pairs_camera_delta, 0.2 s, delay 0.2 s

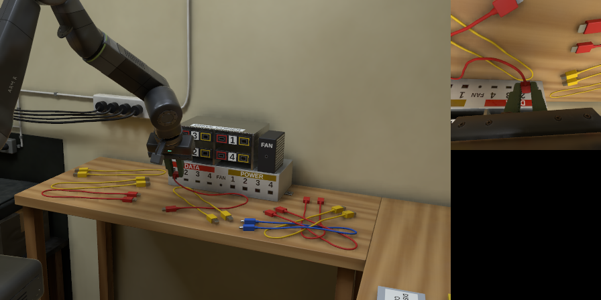R -129 56 1355, 6 68 73, -99 -7 14, 16. Camera 494, 2 -96 -27

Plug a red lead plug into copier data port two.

position x=+6 y=+26 z=+34 rotation rx=-0.5 ry=+11.1 rz=+2.9 grip=-16
